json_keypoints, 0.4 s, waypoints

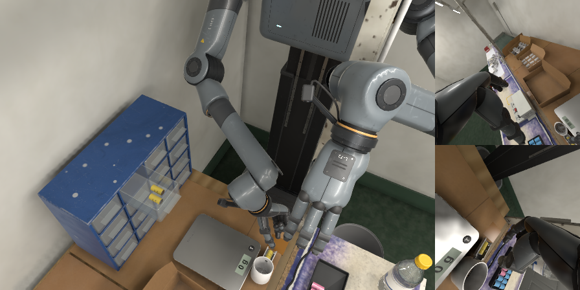R 493 131 92, 40 50 -76, -91 19 -36, 17, tips 17 23 123, 26 69 125, 6 44 75, -13 40 66. L 603 180 478, 0 0 -100, -100 0 0, 96, tips 17 13 122, 29 -106 123, 6 -107 125, -18 -107 121. Camera 921 181 986, -55 -31 -77, -49 87 0
{"right": {"points": [444.4, 70.5, 183.4, 509.7, 127.4, 98.4, 476.1, 134.5, 85.2], "thumb": [17.1, 23.5, 123.4], "index": [25.6, 69.5, 125.1], "middle": [5.6, 44.1, 75.3], "ring": [-13.1, 39.8, 66.4]}, "left": {"points": [602.8, 179.5, 598.4, 544.8, 179.5, 478.4, 660.8, 179.6, 478.3], "thumb": [16.8, 12.6, 122.0], "index": [29.1, -106.0, 123.5], "middle": [5.6, -106.9, 124.6], "ring": [-18.0, -107.0, 121.0]}}

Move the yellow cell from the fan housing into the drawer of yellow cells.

{"right": {"points": [460.2, 67.3, 127.8, 526.3, 123.4, 42.8, 492.7, 130.9, 29.6], "thumb": [17.1, 23.6, 123.4], "index": [26.1, 69.6, 125.2], "middle": [5.6, 44.1, 75.4], "ring": [-13.0, 39.8, 66.3]}, "left": {"points": [602.7, 178.9, 598.4, 544.7, 178.8, 478.5, 660.7, 178.9, 478.4]}}
